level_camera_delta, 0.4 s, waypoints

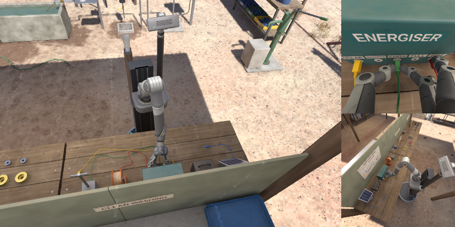R 9 1490 641, 5 72 -69, -99 -3 -10, 8, tips 0 -18 175, 30 95 176, 0 13 177, -30 94 176. Camera 1554, 4 79 62, 100 -6 0

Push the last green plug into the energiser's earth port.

R503501484499505500492t500531484i500499500m500454469r500500500
